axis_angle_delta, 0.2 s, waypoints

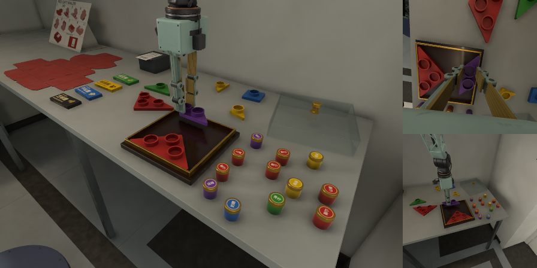R 687 -312 907, 0 0 -100, 100 5 0, 40. Base. Camera 203 -745 1236, 65 50 -57, 61 -79 1

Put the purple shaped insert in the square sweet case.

position: 0.0 0.0 -1.3; rotation: -0.14 -0.66 0.74 0.1; gripper: 3.2
base: 0.0 0.0 0.0
